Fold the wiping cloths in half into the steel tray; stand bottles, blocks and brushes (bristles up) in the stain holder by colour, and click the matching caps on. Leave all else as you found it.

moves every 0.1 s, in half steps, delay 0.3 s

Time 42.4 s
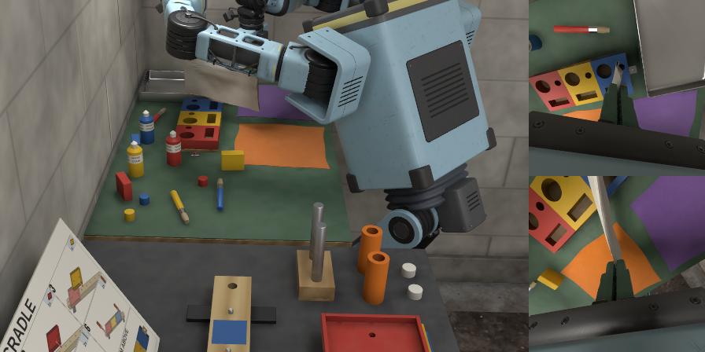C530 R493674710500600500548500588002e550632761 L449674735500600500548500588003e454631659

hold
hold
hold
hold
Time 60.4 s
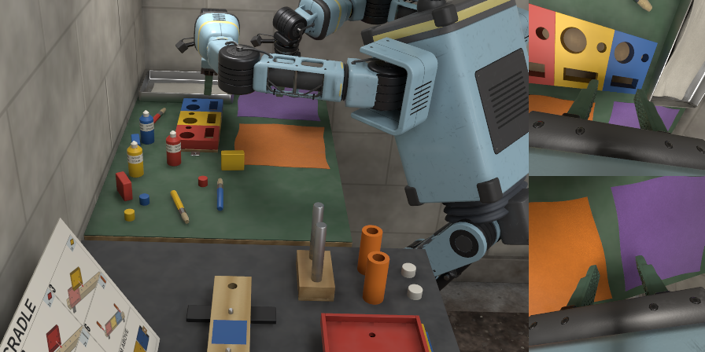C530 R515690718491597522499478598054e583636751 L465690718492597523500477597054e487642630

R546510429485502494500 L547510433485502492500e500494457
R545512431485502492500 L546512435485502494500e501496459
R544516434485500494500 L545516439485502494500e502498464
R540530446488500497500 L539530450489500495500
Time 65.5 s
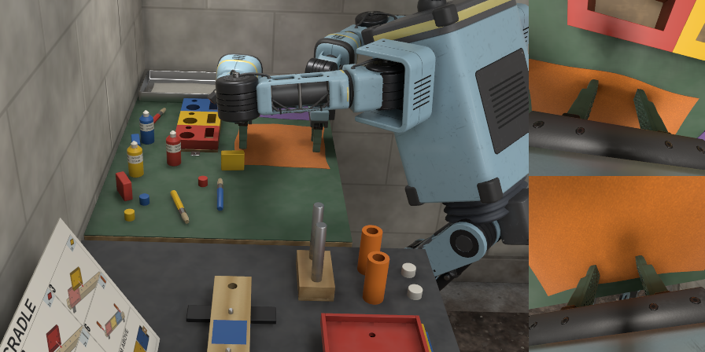C530 R540718685500600500501500600054e582654748 L489717687500600500501500600054e487650610

R500506502502500500495 L500504500498500500494
L500506500
R500506502500500500494 L500506498500500500495
hold
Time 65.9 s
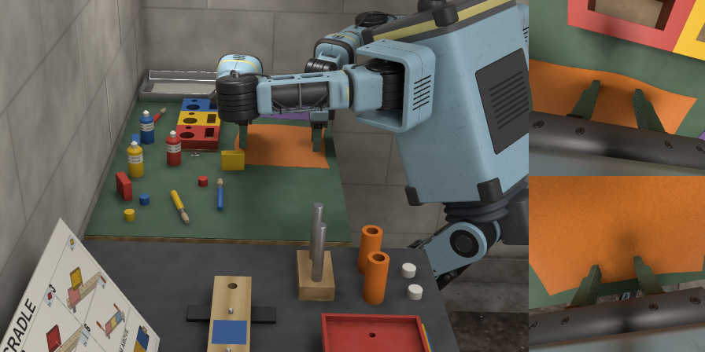C530 R540718684500600500501500600048e582654748 L489717687500600500501500600048e487650610

R499506504502500500494 L499506498499500498494
hold
R500506502500500500494 L500506500500500500494
hold
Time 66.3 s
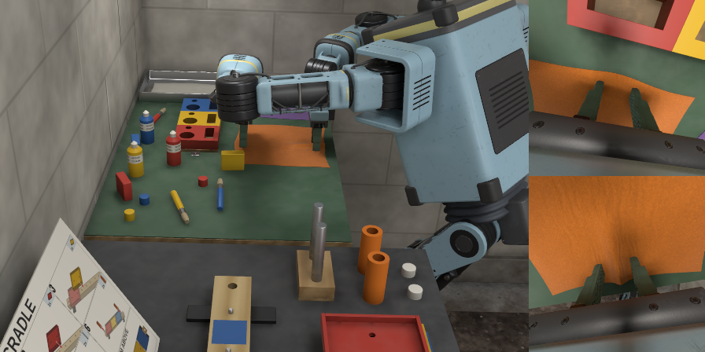C530 R540718684500600500501500600038e582655748 L489717687499600500501500600038e487650610

R500506502502500500494 L500506498498500500495
hold
R500506502500500500494 L499508498500500500494
hold
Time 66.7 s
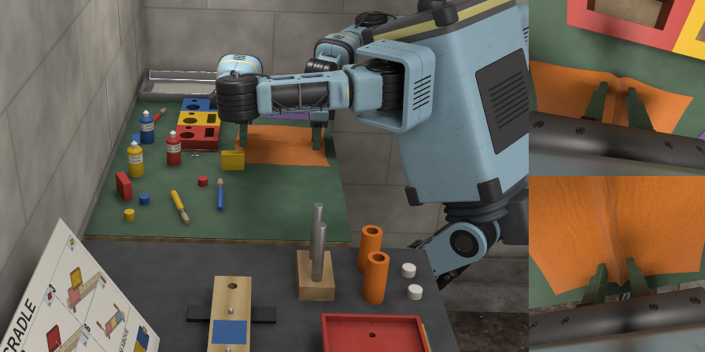C530 R540718684500600500501500600028e582655748 L489717687499600500501500600028e487650610

R499506504500500500494 L499506498498500500494
hold
R500506502502500499496 L500508500500500498495
hold
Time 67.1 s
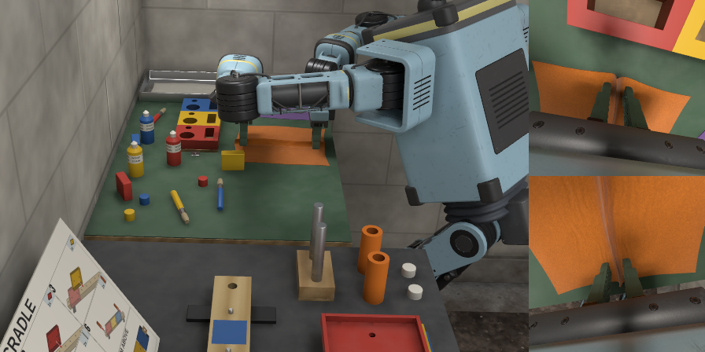C530 R540718684500600500501500600018e582655748 L489717687499600501501499600019e487650610

R500506502500500500496 L500506498498500500497
L500506498498500500500
hold
L500506500
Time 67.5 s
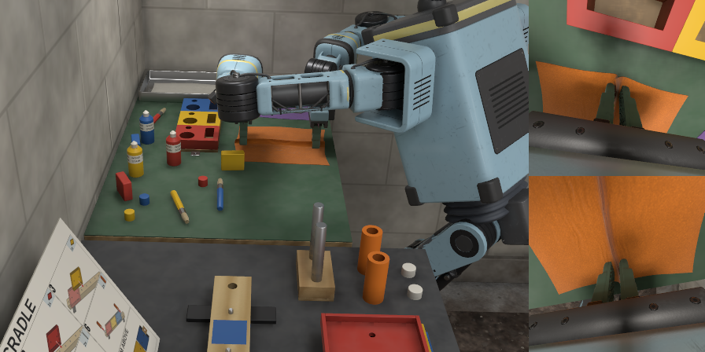C530 R540718684500600500501500600010e582654748 L489717687500600501501499600009e487650610

hold
hold
hold
hold
L500508500
hold
L500506500
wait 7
L500508500
hold
L500506500
hold
hold
hold
hold
hold
hold
L500508500
hold
L500506500
hold
hold
hold
hold
L500508500
hold
L500506500
R500508502
hold
R500506502
hold
L500508500
hold
L500506500
hold
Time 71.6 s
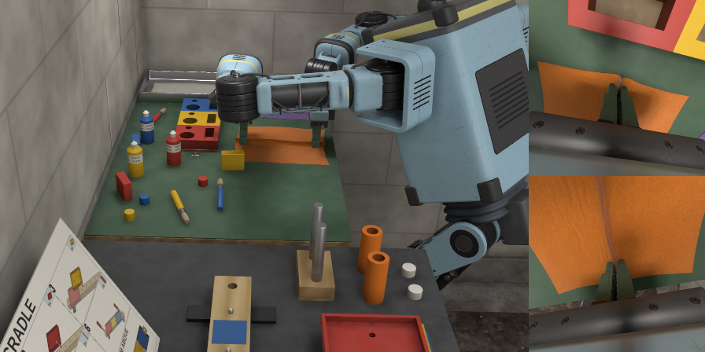C530 R540718684500600500501500600003e582654748 L489717687500600500501500600003e487650610

hold
hold
hold
L500508500
hold
hold
L500506500
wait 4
L500508500
hold
hold
R500504502 L500506500
R500502502 L500504500
R500498502 L500500500
R500492500502500500495 L500494500
R500488500 L500488500500500500495
R500484500500500500500 L500484500
R500478500 L500480500
R500472500 L500474502
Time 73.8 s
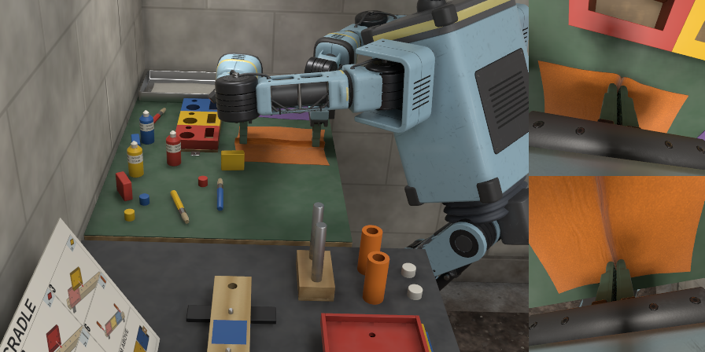C530 R540716685500600501501499600002e582654748 L489716687500600500501500600003e487650610

R500464500 L500464500
R500458500 L500458500
R500454500 L498454500
R500454500 L500454500
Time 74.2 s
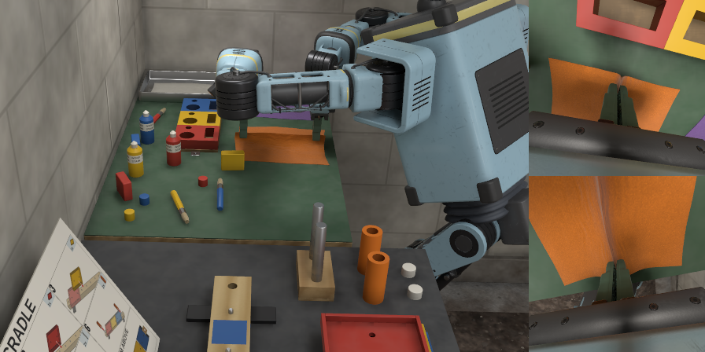C530 R540711685500600500501500600002e582651749 L489711687500600500501500600002e487649610

R500452500 L500452502
R500452500 L500452500
R500452500 L498452501
R500452500 L498452500e501476504
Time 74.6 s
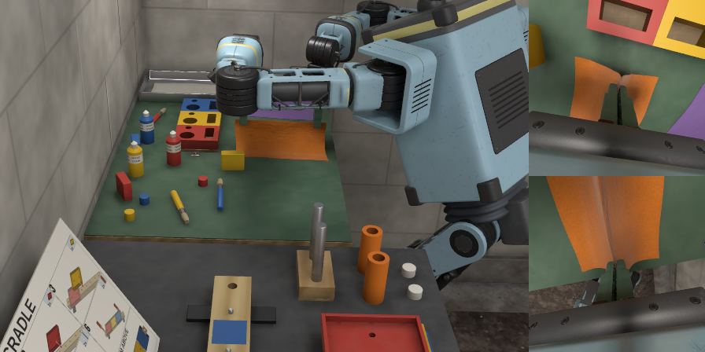C530 R540701685500600500501500600002e581646749 L489701687500600500501500600002e487645609

R500454500 L500452500e501472504
R500452500 L500452500e501476504
R500454500 L500456500
R498452500 L498452501
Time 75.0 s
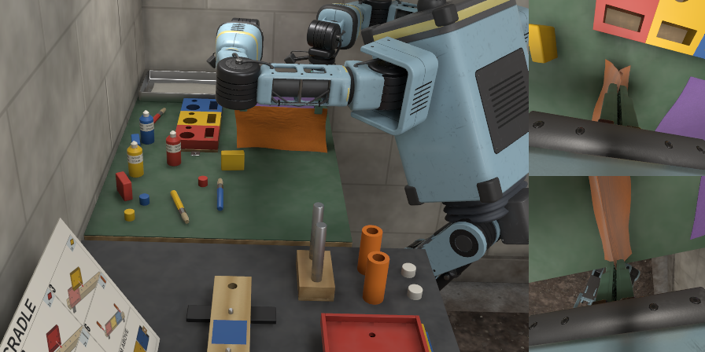C530 R540690684500600500501500600002e582641749 L489690687500600500501500600002e487641610

R500456500 L498454500
R500458500 L500458500
R500468500 L500470500
R500480500e503474497 L500480502
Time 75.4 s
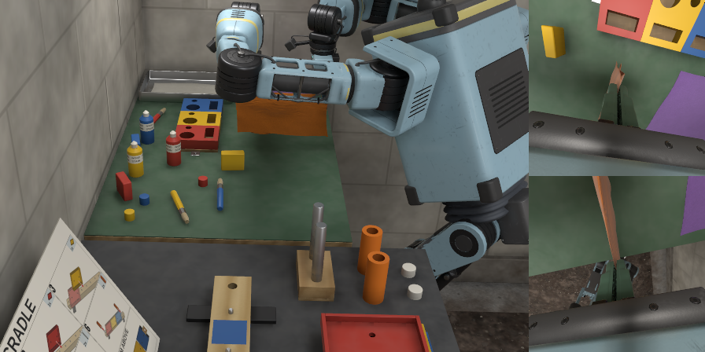C530 R540680684500600500500500600002e582635748 L489680687500600500501500600002e487636610

L500492500
R500498500
hold
hold
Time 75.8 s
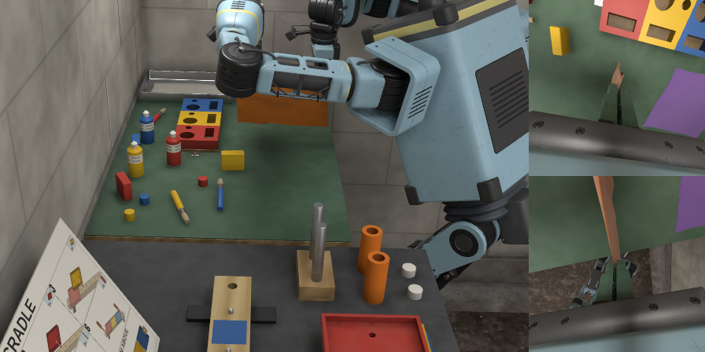C530 R540674684500600500501500600002e582630748 L489674687500600500501500600002e487634611

hold
hold
hold
B504501499
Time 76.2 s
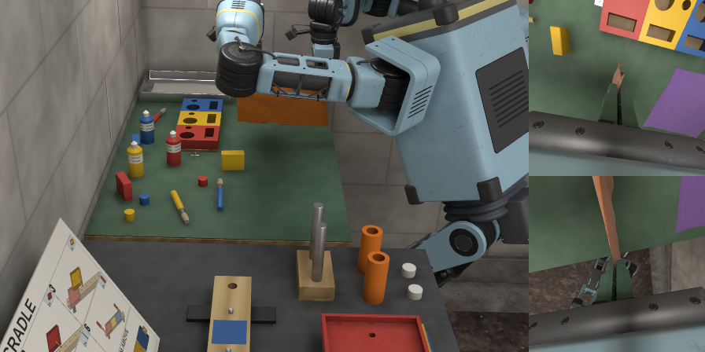C530 R540674684500600500501500600002e582629748 L489674687500600500501500600002e487633611

B514506498
B528511496
B541516493
B550519492
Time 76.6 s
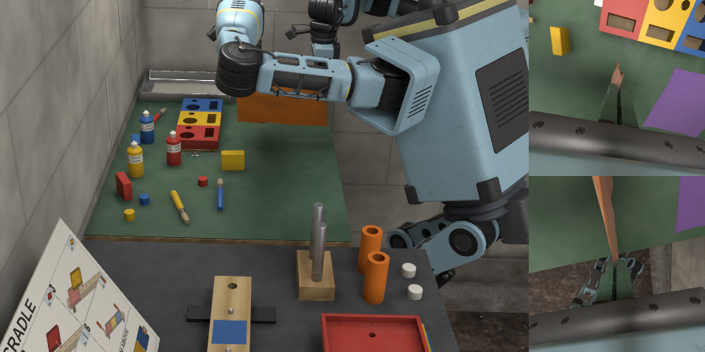C530 R539673685500600500501500600002e582629748 L489673687500600500501500600002e487633611

B553520492
B549519492
L502498500 B541516493
B529511495
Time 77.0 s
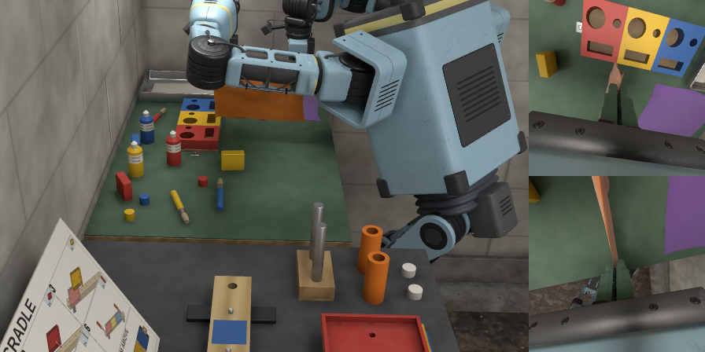C530 R521674694500600500503500600002e568629755 L470674698500600500503500600002e470633620

B514505498
hold
hold
hold
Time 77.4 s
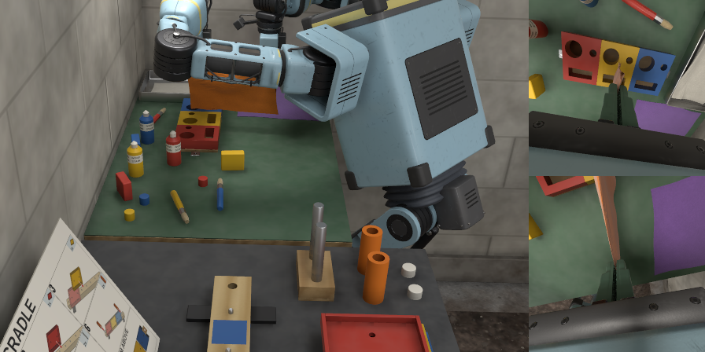C530 R505674703500600500505500600002e551629764 L454674708501600500505500600002e451633631

hold
hold
hold
hold
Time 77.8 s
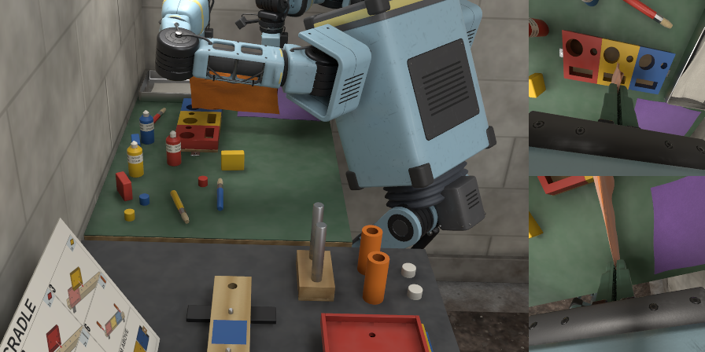C530 R506674702500600500504500600002e551629764 L456674707500600500505500600002e451633631

hold
hold
hold
R496500507502500500500 L496500507502500500500
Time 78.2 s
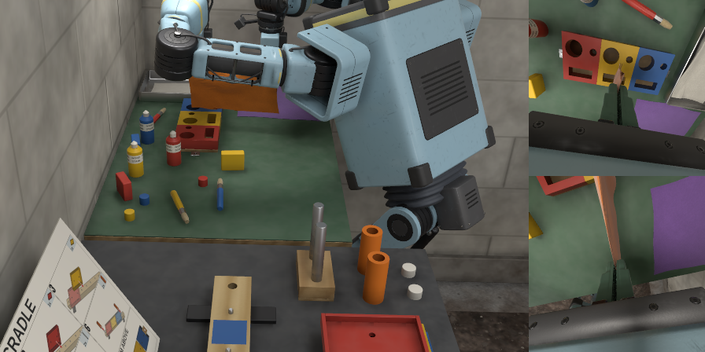C530 R506674703500600500504500600002e551629764 L456674707500600500505500600002e451633631

R493500519504500501500 L492500517504500501500
R486502534506500499500 L486502532507500504500
R481504547508500500500 L481504545509500506500
R477504554510500500500 L475504552511500505500
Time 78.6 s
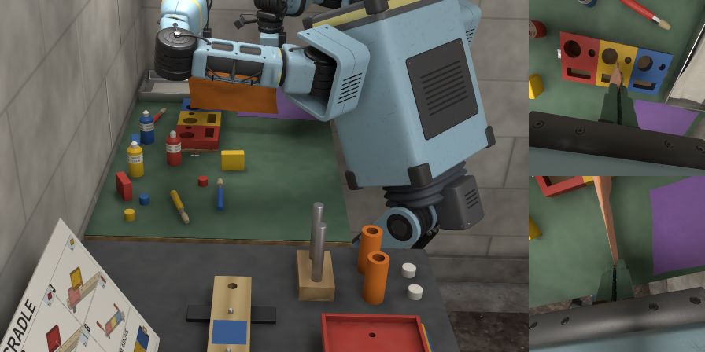C530 R505674704500600501504499600002e551629764 L455674709500600501505499600002e451633632

R476502558512500503500 L475502554513500505500
R476502558512498501500 L475502554513498505500
R476502558512498501500 L475502556513498507500
R474504558512500501500 L475502556513500507500
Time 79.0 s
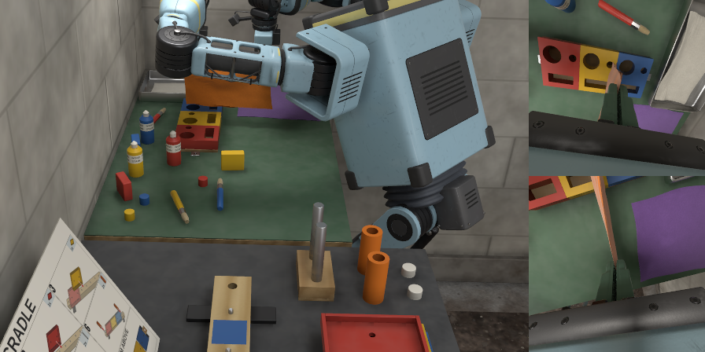C530 R501674714499600507504493600002e552629766 L451675718497600508505492600002e450634637

R474504558512500501500 L475502556513500505500
R476502556512500503500 L475504556513500505500
R476502556512498503500 L475504554513500505500e503498530
R476502558512498501500 L475502554513498507500
